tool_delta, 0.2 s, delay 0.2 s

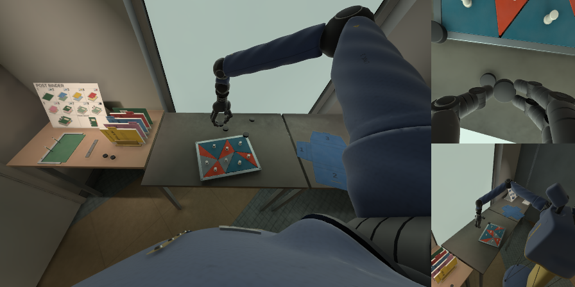R 35 681 694, 0 100 1, -97 0 -25, 33, tips 0 -28 176, 15 28 178, -15 27 178. Base. Camera 767, 0 80 60, 100 0 0

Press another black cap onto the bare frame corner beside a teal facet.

R547611501500500463485t500507498i500494498m500493498 B500500500
